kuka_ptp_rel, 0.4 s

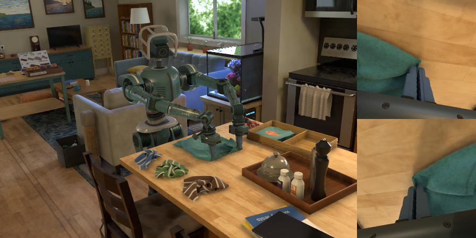R joints 88 8 -104 41 99 -69 -57, 652 -96 29, 16 7 -98, -99 0 -16, 3. L joints 88 8 -106 41 100 -68 -58, 650 95 24, 15 -8 -98, 99 -1 16, 3. Torso joints 457. Base. Camera 1931 -1220 843, -77 55 -33, 59 80 -5

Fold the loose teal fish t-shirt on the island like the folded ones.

R: PTP_REL {A1 -0.32, A2 -0.41, A3 0.11, A4 -0.92, A5 0.01, A6 0.10, A7 -0.48}
R: GRIP(23.9)
L: PTP_REL {A1 -0.33, A2 -0.38, A3 0.13, A4 -0.89, A5 0.00, A6 0.10, A7 -0.50}
L: GRIP(23.8)
